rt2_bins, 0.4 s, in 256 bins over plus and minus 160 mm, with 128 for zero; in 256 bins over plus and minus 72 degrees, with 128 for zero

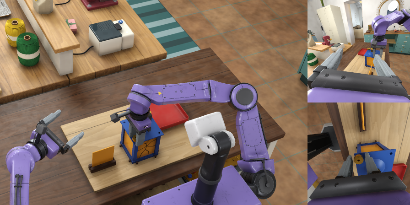R 432 20 157, -1 0 -100, 100 5 -1, 38. L 457 266 308, 43 -90 -7, -87 -40 -29, 94. Camera -581 657 1566, 58 -39 -71, -47 -88 10

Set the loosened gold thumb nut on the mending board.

0 128 128 128 128 128 46 151 128 128 128 128 128 128 0
